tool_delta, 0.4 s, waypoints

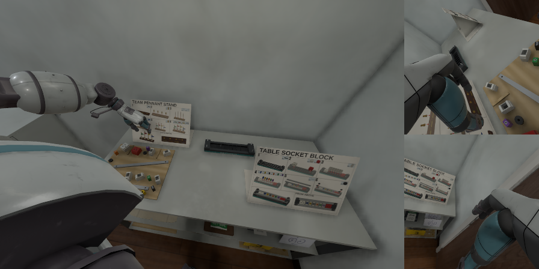R 465 142 -285, 0 100 0, 56 0 83, 119, tips 21 -14 152, 30 130 154, 6 130 154. L -343 525 575, 5 98 19, -98 1 22, 38, tips 21 -18 154, 22 -97 155, 8 -54 93. Base. Head 34 44. Camera 730, 0 70 72, 100 0 0

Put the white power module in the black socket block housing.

R500500500500500500500t500500500i500500500m500500500 L530628561505496527501t500500500i500499500m501500500
